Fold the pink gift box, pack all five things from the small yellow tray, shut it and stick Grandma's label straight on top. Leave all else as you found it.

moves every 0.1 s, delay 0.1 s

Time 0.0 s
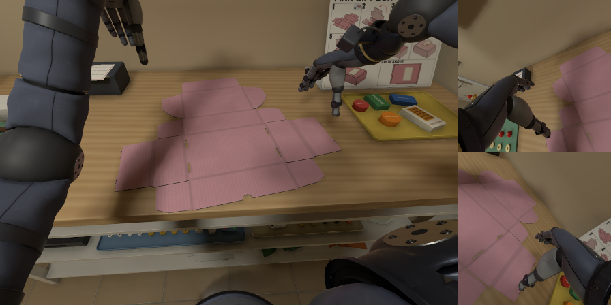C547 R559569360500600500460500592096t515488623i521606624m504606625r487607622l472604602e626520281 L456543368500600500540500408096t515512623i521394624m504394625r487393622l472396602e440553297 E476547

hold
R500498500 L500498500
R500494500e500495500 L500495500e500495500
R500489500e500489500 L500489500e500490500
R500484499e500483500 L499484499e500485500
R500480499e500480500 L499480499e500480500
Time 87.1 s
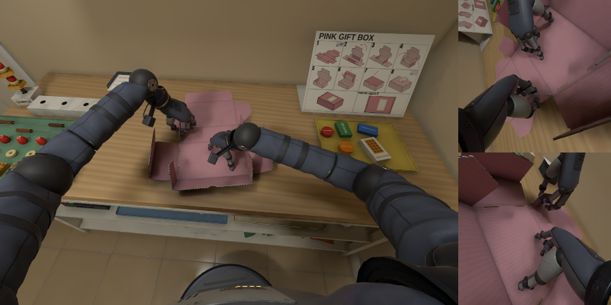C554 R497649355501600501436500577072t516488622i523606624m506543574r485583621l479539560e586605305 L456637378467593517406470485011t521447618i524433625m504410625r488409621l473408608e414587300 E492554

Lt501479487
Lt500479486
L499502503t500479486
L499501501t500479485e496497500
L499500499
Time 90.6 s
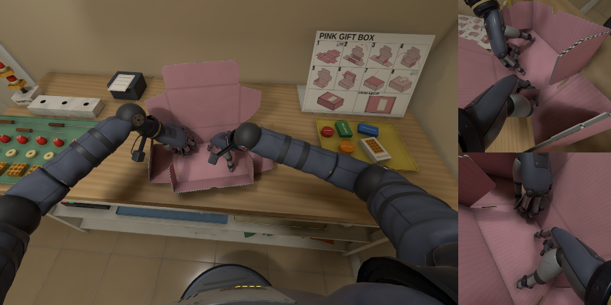C554 R498648353502600499437502577071t522490623i526608623m506543574r484588622l479539560e587604305 L458646358483596520402485487007t521443616i522430625m504410625r488409621l473408608e400596283 E492554

R511454500499505507500i493496501r505491500e518484503
R520457499501508511500t494498500i495498501
R520472499501508510500
R511489500500504506500i501501500
Rt501500500
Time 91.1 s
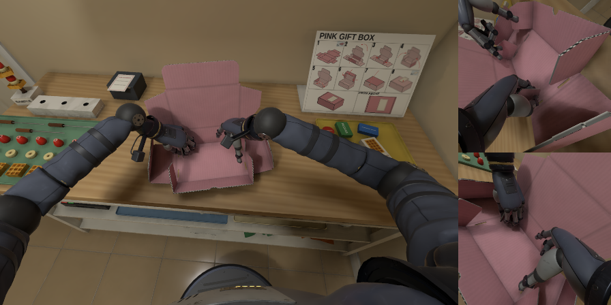C554 R505630352488599500445493583072t515488623i520605624m506543574r488578622l479539560e597599303 L458646358483596520402485487007t521442616i522430625m504410625r488409621l473408608e400597283 E492554

hold
R500501502 L500501502500500500500
hold
hold
hold
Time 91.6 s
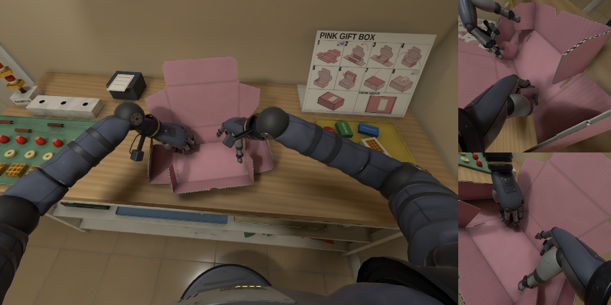C554 R505629351487599500445493584072t516488623i521605624m506543574r488578622l479539560e598599302 L458645358484596521402486487006t521439615i522427625m504410625r488409621l473408608e400596282 E492554

hold
hold
R506494499501503504500 L500512495498500503500
R513487498501506508500 L500517492497501505500
R516485498501506509500 L500515493497501504500
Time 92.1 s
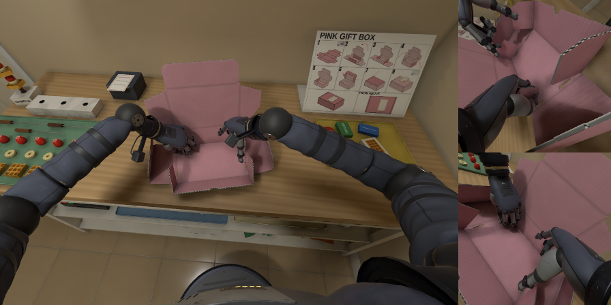C554 R507627351483599501448490585072t516488623i521605624m506543574r488578622l479539560e600599301 L458646358483596521402485487006t521439615i521427625m504410625r488409621l473408608e400597282 E492554

R515486498501506509500
R518483498501508511500 L499515495
R522478498501510513500
R526478497501510515500
R527482495501510516500
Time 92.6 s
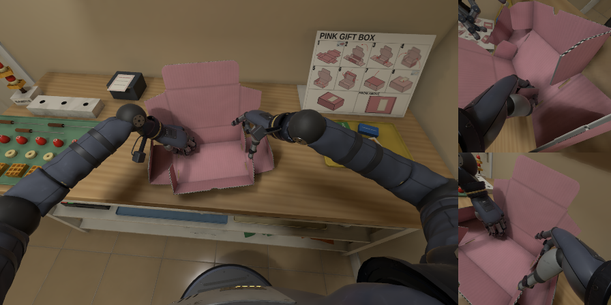C554 R516617350463593508465478591072t516488623i521605624m506543574r488578622l479539560e612597291 L458646357483596520402485487006t520440615i521427625m504410625r488409621l473408608e400597282 E492554

R528490494500510516500
R528499492499510515500
R529507490498510515500
R529511490497509516500
R529513489497509516500
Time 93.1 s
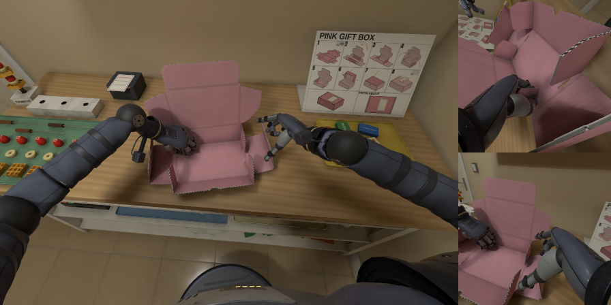C554 R531614345440578516490473596072t516488623i521605624m506543574r488578622l479539560e628591271 L458646357483596520402485487006t520440615i521427625m504410625r488409621l473408608e400597282 E492554

R529514489497509516500
R528515488497509516500
R528515488497509515500
R525513490498508513500
R519511493498506510500
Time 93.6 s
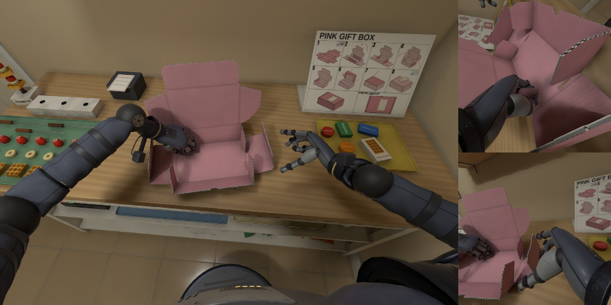C554 R546619339423559524514478597072t516488623i521605624m506543574r488578622l479539560e633588247 L458646357483596520402485487006t520440615i521427625m504410625r488409621l473408608e400597282 E492554

R510507496499504505500
hold
R499501501499500500500
hold
R500501502
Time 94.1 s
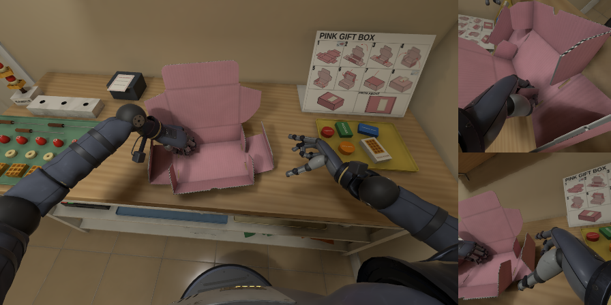C554 R550621337420554527519480596072t516488623i521605624m506543574r488578622l479539560e632590238 L458646357483596520402485487006t520440615i521427625m504410625r488409621l473408608e400597282 E492554

R500504502500500501500 L498515495497501503500
R498518501500501504500 L498516495497501501500
R497535501500502507500 L498517495498502498500
R495546500500502509500 L497518495498502497500
R491548500500502510500 L498519495498502497500
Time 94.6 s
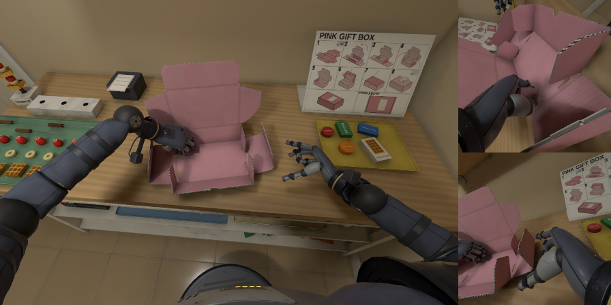C554 R549631337417548529523482596072t516488623i521605624m506543574r488578622l479539560e628596236 L458647357488597521401490488006t520440615i520427625m504410625r488409621l473408608e399597281 E492554

R481535498500501507500 L498519495497502499500
R472517497
R471503497503502497500
R474496496506504494500
R479493496509506491500
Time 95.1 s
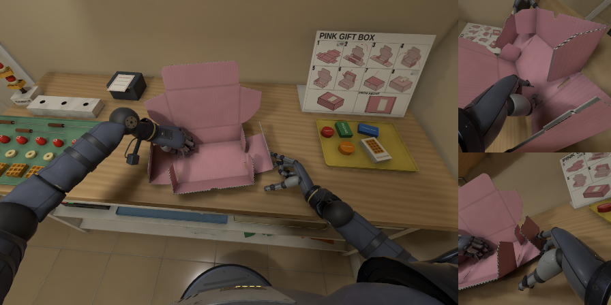C554 R537642336415542533526479594072t516488623i521606624m506543574r488578622l479539560e614612232 L458647358493597522401495489005t520439615i520428625m504410625r488409621l473408608e398598280 E492554

R483490497510508489500
R483489498509510488500i500497501
R482490499508511488500
R480491501505513488500e436515477
R480492503502513490500i500501500e435510482
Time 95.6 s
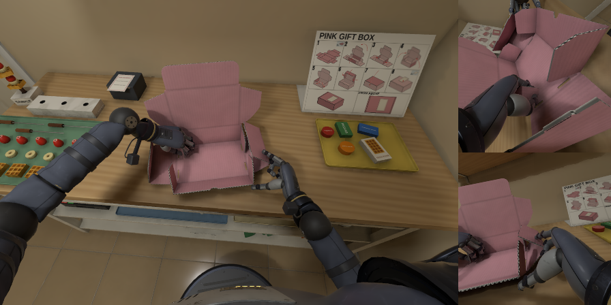C554 R528637334433551554535458584071t516488623i521604625m506543574r488579622l479539560e587623217 L458647358493597522401495489005t520439615i520428625m504410625r488409621l473408608e398598280 E492554

R487495504501508494500
Rt499501500
Rt498501500
Rt498504501
R498500503499499500500t497504501
